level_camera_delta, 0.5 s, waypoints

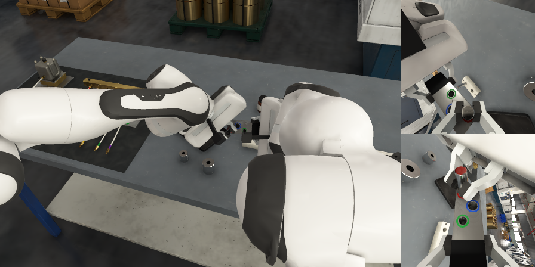R 123 672 682, -58 38 72, 8 -86 51, 38. L 46 665 667, 67 74 -4, -74 65 -18, 12. Camera 824, -4 71 71, 100 6 0

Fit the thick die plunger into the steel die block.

R501498499500500501490 L500502506500500500488
